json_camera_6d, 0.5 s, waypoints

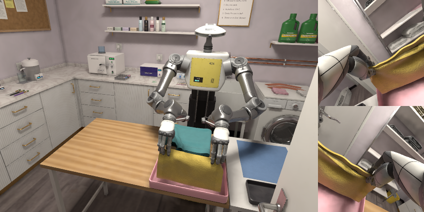R 35 211 890, -11 99 0, -23 -2 -97, 0, tips 16 38 134, 27 55 136, 2 53 135, -12 50 131. L 243 236 842, -12 99 0, 22 3 97, 2, tips 17 -44 134, 27 -59 137, 6 -65 132, -11 -52 130. Base. Camera 730, 2 -92 -40
{"right": {"position": [0.035, 0.211, 0.890], "rotation": [0.968, 0.112, -0.226, -0.225, -0.024, -0.974], "gripper": 0.000, "thumb": [0.016, 0.038, 0.134], "index": [0.027, 0.055, 0.136], "middle": [0.002, 0.053, 0.135], "ring": [-0.012, 0.050, 0.131]}, "left": {"position": [0.243, 0.236, 0.842], "rotation": [-0.967, -0.116, 0.225, 0.223, 0.025, 0.974], "gripper": 0.002, "thumb": [0.017, -0.044, 0.134], "index": [0.027, -0.059, 0.137], "middle": [0.006, -0.065, 0.132], "ring": [-0.011, -0.052, 0.130]}, "base": [0.000, 0.000, 0.000]}

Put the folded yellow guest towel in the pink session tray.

{"right": {"position": [0.053, 0.268, 1.007], "rotation": [0.967, 0.121, -0.226, -0.208, -0.146, -0.967], "gripper": 0.000, "thumb": [0.021, 0.079, 0.113], "index": [0.018, 0.029, 0.123], "middle": [0.006, 0.041, 0.128], "ring": [-0.011, 0.052, 0.132]}, "left": {"position": [0.263, 0.294, 0.958], "rotation": [-0.967, -0.119, 0.225, 0.206, 0.153, 0.966], "gripper": 0.000, "thumb": [0.022, -0.082, 0.113], "index": [0.018, -0.029, 0.123], "middle": [0.006, -0.063, 0.132], "ring": [-0.011, -0.051, 0.129]}, "base": [0.000, 0.000, 0.000]}
